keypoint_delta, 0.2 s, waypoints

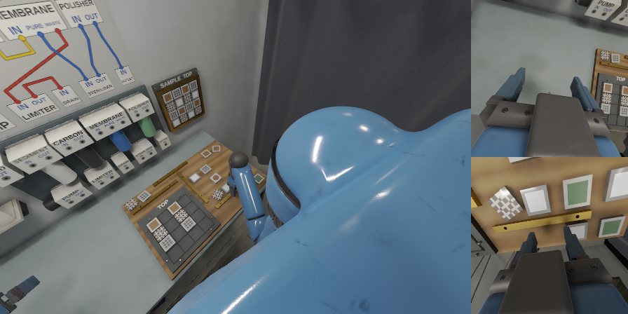R 11 753 413, -1 100 -1, 68 1 73, 56. L -562 554 -5, -44 80 41, 68 0 74, 94. Base. Camera 820, 0 77 63, 100 0 0

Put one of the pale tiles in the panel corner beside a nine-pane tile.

R537504518502501502502500502 L500500500 B500500500
